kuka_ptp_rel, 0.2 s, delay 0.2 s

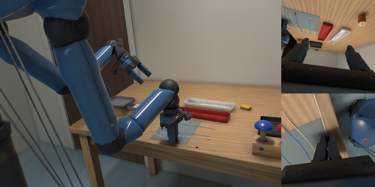R joints 5 4 104 0 -107 -93, 455 -250 14, 0 0 -100, -100 4 0, 9. L joints -5 33 81 41 -94 -60, 655 20 190, 19 -68 -71, 97 25 2, 94. Torso joints 652. Camera -345 -780 597, 71 60 -36, 60 -79 -12

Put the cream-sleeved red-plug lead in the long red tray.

R: PTP_REL {A1 0.02, A2 0.08, A3 -0.18, A4 0.01, A5 0.05, A6 -0.02}
R: GRIP(0.5)
L: PTP_REL {A1 -0.02, A2 0.09, A3 -0.24, A4 -0.02, A5 0.09, A6 -0.07}
